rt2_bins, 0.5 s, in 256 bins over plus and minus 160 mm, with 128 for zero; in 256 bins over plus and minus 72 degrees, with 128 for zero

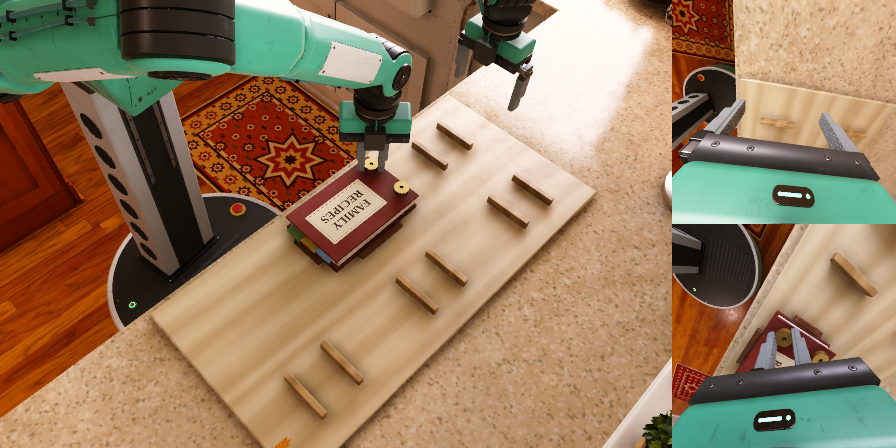R 460 96 977, 0 -1 -100, 80 60 0, 22. L 532 344 1013, 1 0 -100, 99 -14 1, 110. Base. Camera 830 -474 1751, -36 46 -82, 79 62 0

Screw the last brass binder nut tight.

0 128 127 128 128 127 127 168 128 128 128 128 128 128 0 128 128 128
